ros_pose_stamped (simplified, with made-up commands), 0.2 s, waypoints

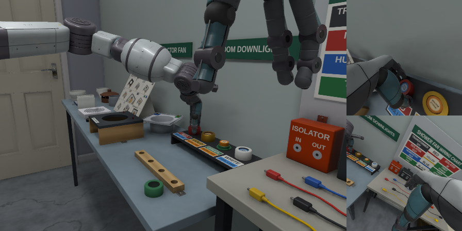R 551 -369 356, 0 0 -100, 100 0 0, 119, tips 21 -14 152, 30 130 154, 6 130 155. L 904 230 77, 2 1 -100, -63 -77 -2, 57, tips 22 -14 153, 30 -92 154, 5 -92 154. Base. Camera 332 -561 379, 49 83 -25, 86 -50 1
right_pose: {position: {x: 0.5515, y: -0.3694, z: 0.3564}, orientation: {x: -0.707, y: -0.707, z: 0.001, w: 0.000}}
right_gripper: {position: 0.1190}
right_thumb: {thumb_x: 0.0213, thumb_y: -0.0136, thumb_z: 0.1519}
right_index: {index_x: 0.0299, index_y: 0.1296, index_z: 0.1536}
right_middle: {middle_x: 0.0057, middle_y: 0.1303, middle_z: 0.1545}
left_pose: {position: {x: 0.9036, y: 0.2302, z: 0.0767}, orientation: {x: -0.941, y: 0.337, z: -0.009, w: 0.007}}
left_gripper: {position: 0.0573}
left_thumb: {thumb_x: 0.0220, thumb_y: -0.0144, thumb_z: 0.1530}
left_index: {index_x: 0.0301, index_y: -0.0924, index_z: 0.1544}
left_middle: {middle_x: 0.0050, middle_y: -0.0919, middle_z: 0.1537}
base: {forward: 0.0000, left: 0.0000, turn_left: 0.000}

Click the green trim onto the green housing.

right_pose: {position: {x: 0.5516, y: -0.3693, z: 0.3560}, orientation: {x: -0.707, y: -0.707, z: 0.001, w: 0.000}}
right_thumb: {thumb_x: 0.0212, thumb_y: -0.0135, thumb_z: 0.1519}
left_pose: {position: {x: 0.9026, y: 0.2292, z: 0.0937}, orientation: {x: -0.938, y: 0.345, z: -0.009, w: 0.007}}
left_gripper: {position: 0.0751}
left_thumb: {thumb_x: 0.0210, thumb_y: -0.0074, thumb_z: 0.1530}
left_index: {index_x: 0.0301, index_y: -0.1044, index_z: 0.1543}
left_middle: {middle_x: 0.0060, middle_y: -0.1049, middle_z: 0.1547}
